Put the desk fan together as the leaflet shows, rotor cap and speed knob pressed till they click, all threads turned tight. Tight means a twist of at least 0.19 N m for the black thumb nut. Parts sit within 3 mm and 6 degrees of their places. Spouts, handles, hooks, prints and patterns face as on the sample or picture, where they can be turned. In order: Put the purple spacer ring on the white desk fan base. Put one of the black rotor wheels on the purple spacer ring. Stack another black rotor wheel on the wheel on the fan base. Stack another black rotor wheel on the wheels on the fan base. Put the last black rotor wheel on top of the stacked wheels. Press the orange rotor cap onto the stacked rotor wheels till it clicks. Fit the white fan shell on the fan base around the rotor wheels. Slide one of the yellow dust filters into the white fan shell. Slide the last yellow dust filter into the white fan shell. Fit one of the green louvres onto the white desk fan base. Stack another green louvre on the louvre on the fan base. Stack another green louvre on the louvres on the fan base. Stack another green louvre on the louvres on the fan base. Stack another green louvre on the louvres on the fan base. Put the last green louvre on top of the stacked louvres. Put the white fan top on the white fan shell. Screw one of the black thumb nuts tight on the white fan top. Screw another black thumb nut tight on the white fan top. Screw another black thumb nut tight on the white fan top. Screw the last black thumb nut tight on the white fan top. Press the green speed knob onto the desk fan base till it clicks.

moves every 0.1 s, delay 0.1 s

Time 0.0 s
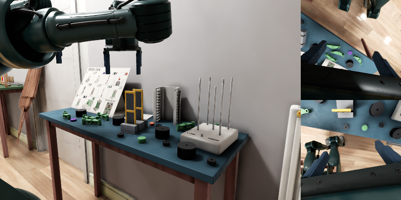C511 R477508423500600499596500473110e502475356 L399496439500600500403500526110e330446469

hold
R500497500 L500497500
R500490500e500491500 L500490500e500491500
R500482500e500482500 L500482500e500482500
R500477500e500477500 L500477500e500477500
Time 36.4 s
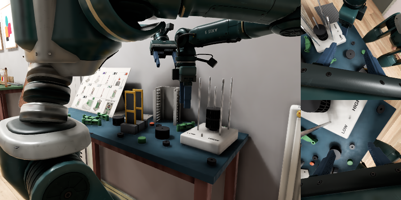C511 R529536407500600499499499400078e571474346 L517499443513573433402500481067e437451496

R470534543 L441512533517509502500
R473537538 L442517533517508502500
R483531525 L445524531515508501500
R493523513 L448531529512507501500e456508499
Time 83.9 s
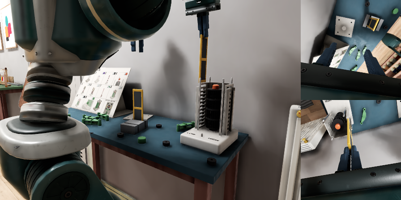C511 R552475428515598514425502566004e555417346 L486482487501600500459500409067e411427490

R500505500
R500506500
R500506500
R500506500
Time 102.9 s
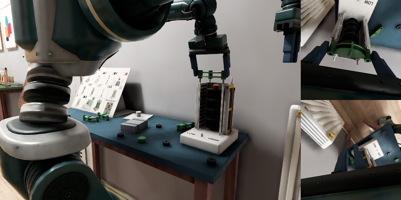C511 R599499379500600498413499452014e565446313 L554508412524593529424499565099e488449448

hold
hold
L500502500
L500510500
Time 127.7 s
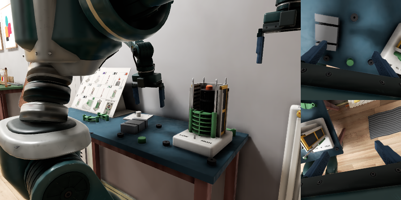C511 R592499374500600499575499434108e563450306 L499540442509598517587501450108e455455489

L452511537498494502500e440500522
L451511535498495502500e434505518
L449511534498496501500e421518513
L448511532498496501500e413527504
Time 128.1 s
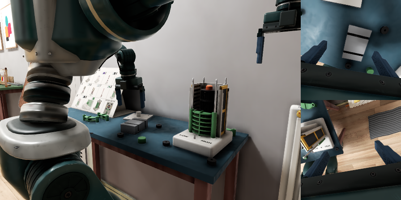C511 R592499374500600499575499434108e563450306 L478545458505599513590501457108e428456499

Re500501500 L446512531499497501500e410526492
L447511530e412520480
L446511529
L444511529
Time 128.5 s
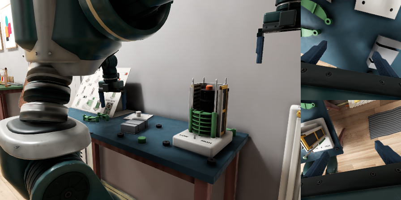C511 R592499374500600499575499434108e563450306 L455550471504599510592501460108e391467496

L443511527
L447510524
L458508518
L473505512
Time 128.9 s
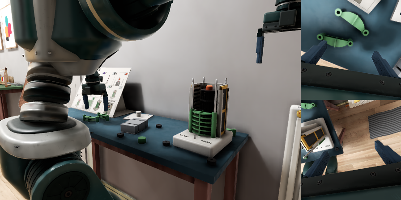C511 R592499374500600499575499434108e563450306 L431555482503599510592501460108e361467477

L488503506
hold
hold
hold
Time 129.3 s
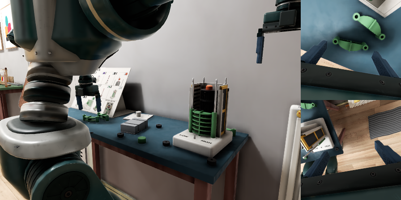C511 R592499374500600499575499434108e563450306 L423556485503599510592501460108e356466471

hold
L500514500
L499527500499499500500
L499529500
L500522500500500500500
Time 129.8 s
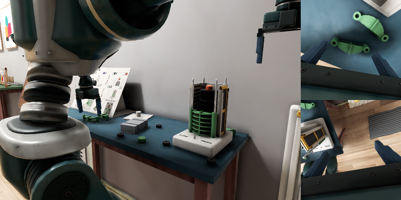C511 R592499374500600499575499434108e563450306 L423562485503599510592501461108e358467474

L500511499
hold
L500500500
hold
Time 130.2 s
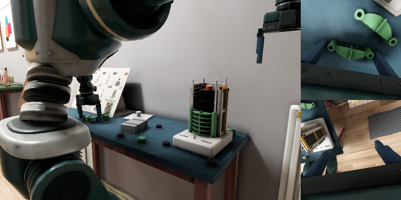C511 R592499374500600499575499434108e563450306 L423568485503599510592502461108e362467478

L500500500500500500488
hold
hold
hold
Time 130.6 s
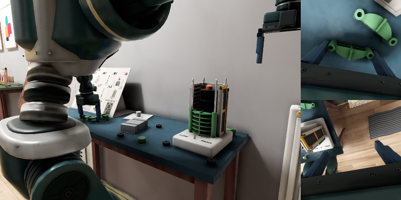C511 R592499374500600499575499434108e563450306 L423568485503599510592502461099e362467478

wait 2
L503487499
L508474498
L523464494500501500500
L539461490500502500500
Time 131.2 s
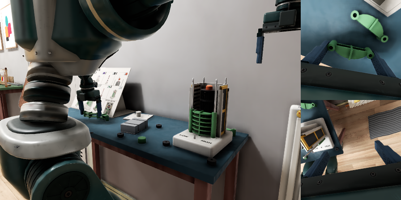C511 R592499374500600499575499434108e563450306 L426560484503599510592501461099e360467476

L549463487500503500500
L553467486500503500500
L554470485500503500500
L555471484500503500500
